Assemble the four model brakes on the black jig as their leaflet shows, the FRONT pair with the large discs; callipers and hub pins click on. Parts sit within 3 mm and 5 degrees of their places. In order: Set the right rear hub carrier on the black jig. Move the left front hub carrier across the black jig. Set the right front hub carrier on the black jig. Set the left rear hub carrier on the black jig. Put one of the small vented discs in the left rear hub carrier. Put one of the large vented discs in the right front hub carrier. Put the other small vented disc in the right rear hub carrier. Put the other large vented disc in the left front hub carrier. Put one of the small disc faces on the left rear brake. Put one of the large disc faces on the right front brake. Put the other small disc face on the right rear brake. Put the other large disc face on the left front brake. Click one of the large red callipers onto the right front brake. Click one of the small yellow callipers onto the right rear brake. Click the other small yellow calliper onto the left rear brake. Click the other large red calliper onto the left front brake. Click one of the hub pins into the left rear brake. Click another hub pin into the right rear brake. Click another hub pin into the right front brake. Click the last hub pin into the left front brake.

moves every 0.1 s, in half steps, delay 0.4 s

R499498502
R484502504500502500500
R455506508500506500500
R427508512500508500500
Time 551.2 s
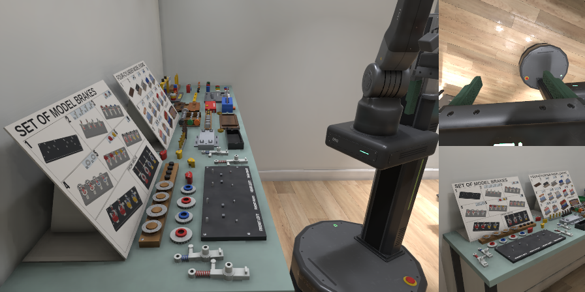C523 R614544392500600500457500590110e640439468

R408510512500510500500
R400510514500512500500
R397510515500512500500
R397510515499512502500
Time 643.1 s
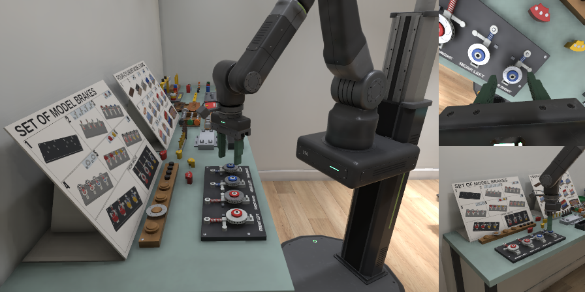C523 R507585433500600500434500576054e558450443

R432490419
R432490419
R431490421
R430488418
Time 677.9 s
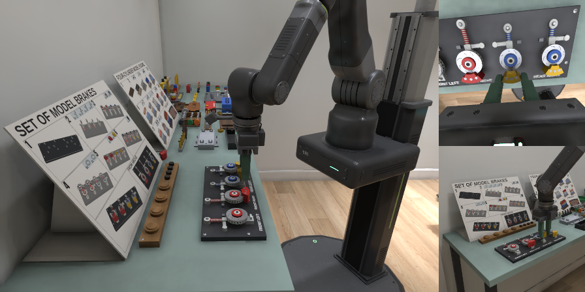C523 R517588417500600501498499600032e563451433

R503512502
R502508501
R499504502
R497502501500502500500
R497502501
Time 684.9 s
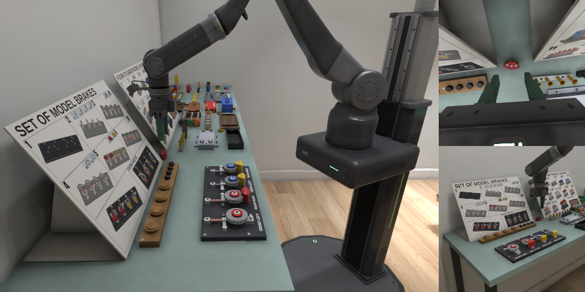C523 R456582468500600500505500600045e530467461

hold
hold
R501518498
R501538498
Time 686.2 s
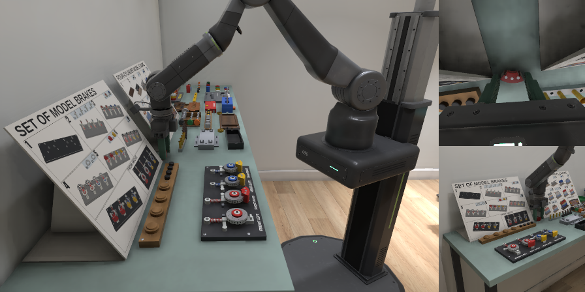C523 R456598467500600500506500600045e523475459

R502498501500500500460
R503498499500500500460
hold
R501498498500500500490
R501498498500500500490
R503484499500500500490
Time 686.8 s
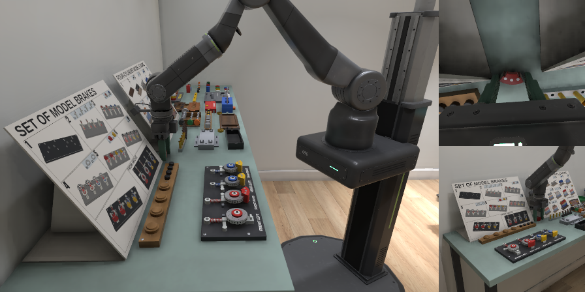C523 R456599467500600500506500600045e523475460

R502458501
R502432501
R503412499
R508404491
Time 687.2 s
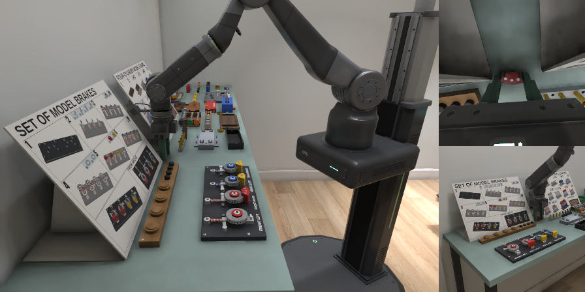C523 R456599467500600500506500600039e523475459

R515406479
R530428458500498500500
R547458433500494500500
R561482415500494500500
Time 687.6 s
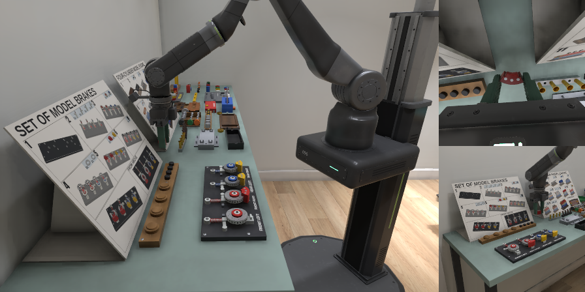C523 R456585467500600500506500600039e528468460

R564494410500494500500
R564498410500494500500
R564498413500494500500
R563498412498492499500
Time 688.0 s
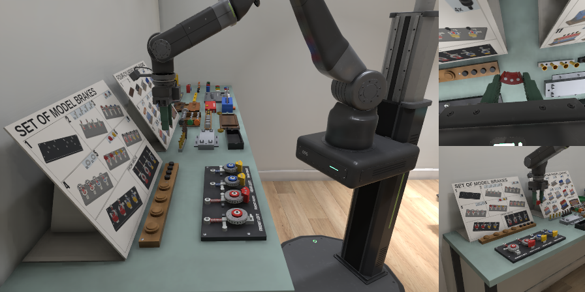C523 R463570458500600500504500600039e539459457

R564498410498492499500
R563498412500494500500
R564500413500494500500
R564500413498494499500
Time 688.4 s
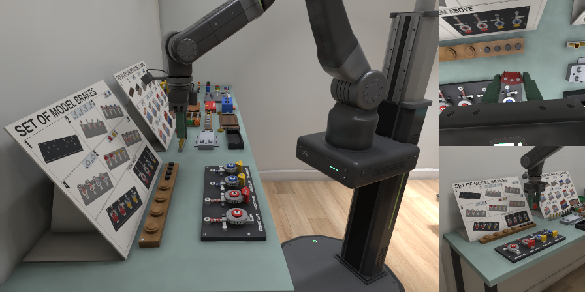C523 R477569438499600501499499600039e549453448

R563498412498494499500
R563498412498494499500
R563498412498492499500
R563500412500492500500
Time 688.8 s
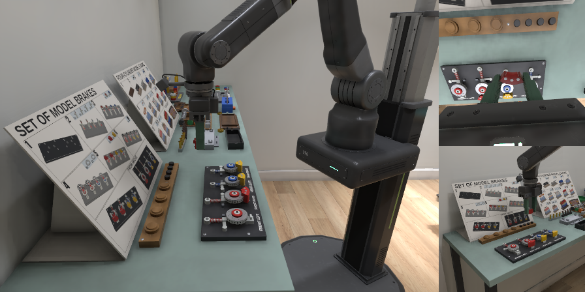C523 R491569418500600501494499600039e558450440

R563502412500494500500
R555514424498494499500
R543536440
R528556461498498499500
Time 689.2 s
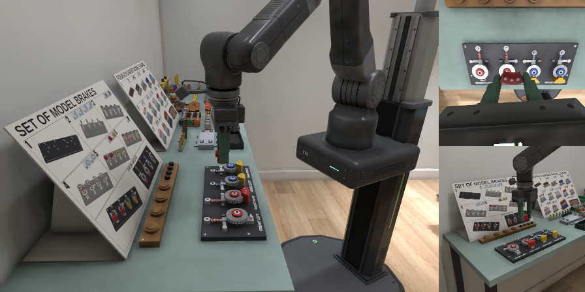C523 R505569398500600500489500599039e566449432

R513564482
R505560496
R501552503
R502534504
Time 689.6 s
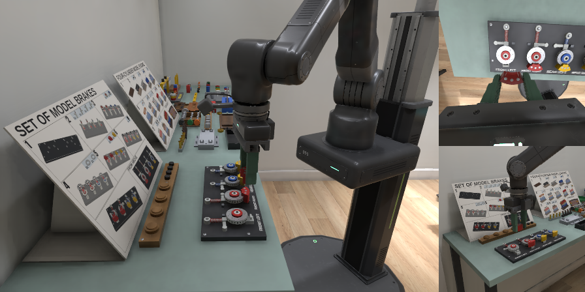C523 R517573381500600501485499599039e570452423

R502514504
hold
hold
hold
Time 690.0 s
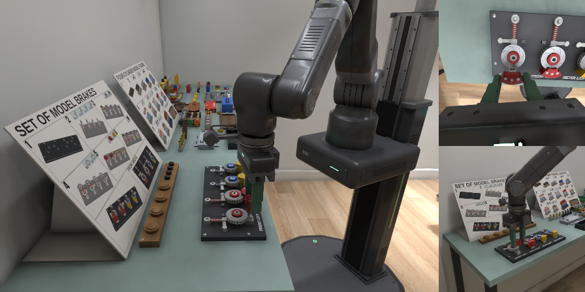C523 R518587378500600500484500599039e566458415

hold
R500498504
hold
R500498504
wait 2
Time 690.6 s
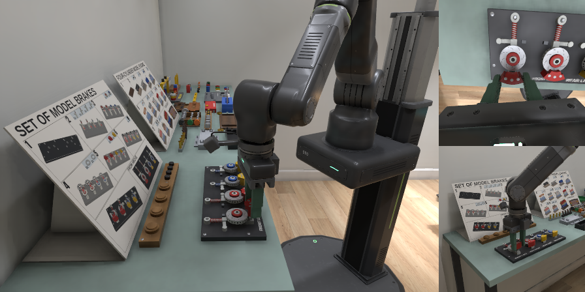C523 R519589379500600500484500599039e566459415

hold
R502504501
R503510502
R503512502
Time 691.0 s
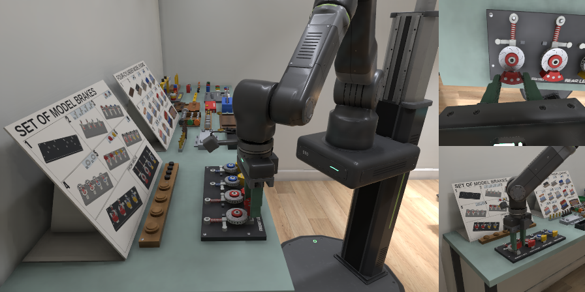C523 R518589379500600500484500599039e565459415

R502508501
R499504502
R497502501
R496502502
R496502502
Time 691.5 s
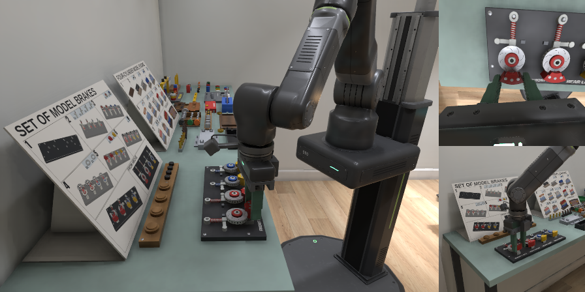C523 R519591379500600500484500599039e565460414

R499506502
R501512503
R503518502
R503516502
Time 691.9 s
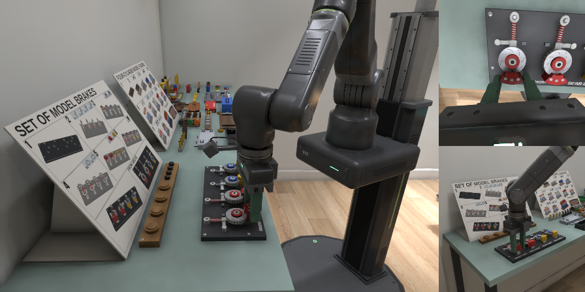C523 R518592379500600500484500599039e564460413

R503518502
R502514504
R502508504
R502500504
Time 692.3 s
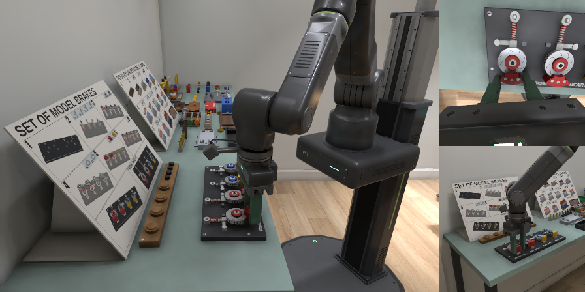C523 R518593379500600500484500599039e564461413

R502496504
R502492504
hold
hold
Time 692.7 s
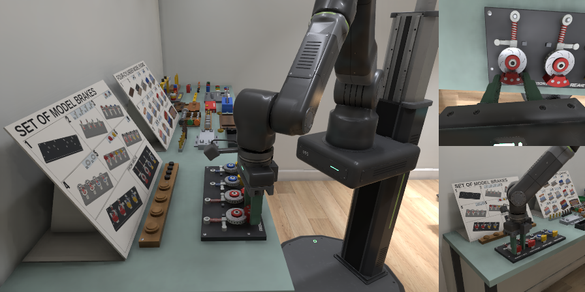C523 R518593379500600500484500599039e564461413

hold
R501502503
R501504503
R501504503
